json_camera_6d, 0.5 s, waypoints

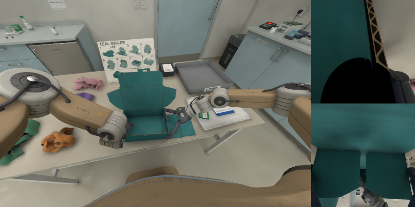R 48 114 588, -78 48 40, 14 76 -64, 126, tips 0 -89 137, 0 85 140. L -174 118 607, -8 -2 100, -100 5 -8, 4, tips 0 12 146, 0 -9 146. Base. Head -10 50. Camera 560, 0 -64 -77
{"right": {"position": [0.048, 0.114, 0.588], "rotation": [0.609, 0.438, 0.661, 0.145, 0.758, -0.636], "gripper": 0.126, "thumb": [0.000, -0.089, 0.137], "index": [0.000, 0.085, 0.140]}, "left": {"position": [-0.174, 0.118, 0.607], "rotation": [0.049, 0.999, 0.024, -0.995, 0.050, -0.081], "gripper": 0.004, "thumb": [0.000, 0.012, 0.146], "index": [0.000, -0.009, 0.146]}, "base": [0.000, 0.000, 0.000], "head": [-0.173, 0.874]}

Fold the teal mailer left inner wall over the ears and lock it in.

{"right": {"position": [0.063, 0.108, 0.581], "rotation": [0.612, 0.440, 0.657, 0.146, 0.754, -0.640], "gripper": 0.126, "thumb": [0.000, -0.096, 0.131], "index": [0.000, 0.094, 0.134]}, "left": {"position": [-0.190, 0.115, 0.607], "rotation": [0.055, 0.998, 0.011, -0.995, 0.055, -0.083], "gripper": 0.000, "thumb": [0.000, 0.002, 0.142], "index": [0.000, 0.003, 0.140]}, "base": [0.000, 0.000, -0.001], "head": [-0.172, 0.874]}
